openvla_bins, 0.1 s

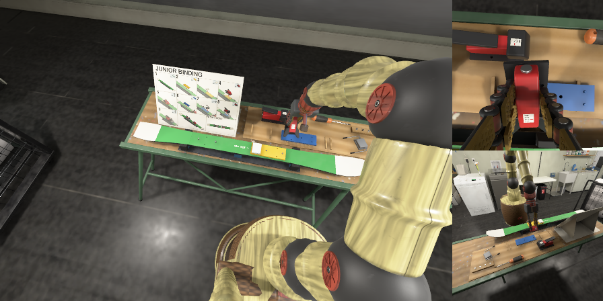R 306 -137 890, 7 14 99, 99 8 -8, 28. Base. Camera 877, 0 -46 -89

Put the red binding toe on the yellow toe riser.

120 135 122 125 129 161 3 128 128 128
